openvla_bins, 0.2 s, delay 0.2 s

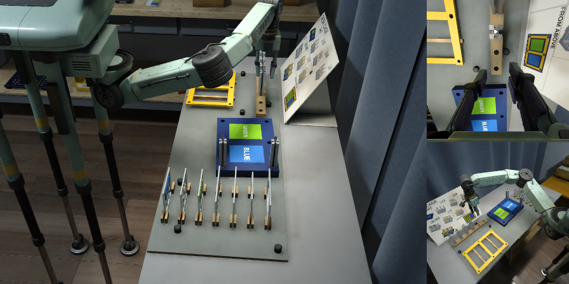R 186 -256 1568, 0 78 62, 100 4 -5, 38. Base. Camera 1767, 0 -78 -62

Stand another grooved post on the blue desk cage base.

128 128 148 128 128 128 80 128 128 128
